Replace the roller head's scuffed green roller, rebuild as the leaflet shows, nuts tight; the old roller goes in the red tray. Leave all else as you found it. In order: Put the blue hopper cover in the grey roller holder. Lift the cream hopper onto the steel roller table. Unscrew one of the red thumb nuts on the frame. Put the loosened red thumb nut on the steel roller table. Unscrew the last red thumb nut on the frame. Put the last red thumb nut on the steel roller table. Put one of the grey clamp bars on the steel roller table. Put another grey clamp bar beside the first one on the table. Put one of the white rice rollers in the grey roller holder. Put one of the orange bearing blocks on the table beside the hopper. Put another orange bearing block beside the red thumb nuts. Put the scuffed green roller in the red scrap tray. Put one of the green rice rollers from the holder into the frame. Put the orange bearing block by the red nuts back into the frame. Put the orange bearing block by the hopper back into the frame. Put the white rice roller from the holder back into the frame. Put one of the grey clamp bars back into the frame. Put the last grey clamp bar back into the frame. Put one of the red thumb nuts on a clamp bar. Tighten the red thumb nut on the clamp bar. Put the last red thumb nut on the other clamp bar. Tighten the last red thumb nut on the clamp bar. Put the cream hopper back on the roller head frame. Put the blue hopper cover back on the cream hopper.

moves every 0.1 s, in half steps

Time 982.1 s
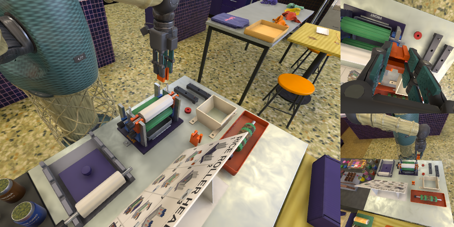C547 R500590391500600500568500574029e411501316

R494532497
R499512501
hold
hold
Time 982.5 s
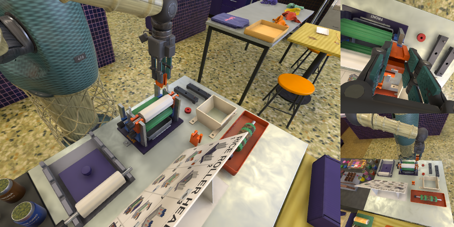C547 R500594390500600499568501573029e412502315

hold
hold
R500508503
R500514503
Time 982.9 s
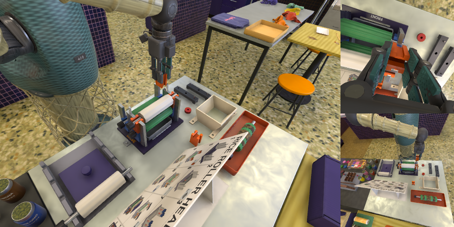C547 R500594390500600499568501573029e412502315

R501516501
R501514501
R500514500
R500512500
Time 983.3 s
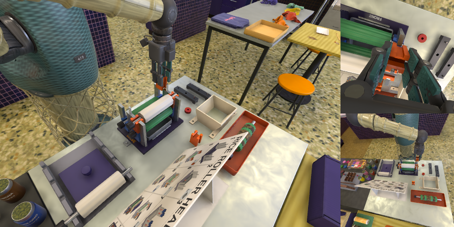C547 R500598390500600499568501573029e413503316

R499506501
R499502501
hold
hold
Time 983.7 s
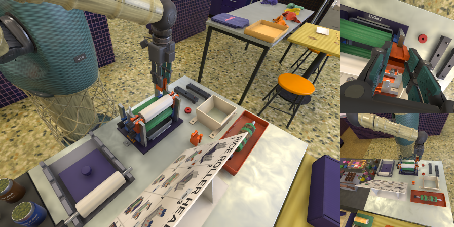C547 R500599390500600499568501573029e413503316

R500518500e506516492
R500538500
R500548500501498501500
R500544503
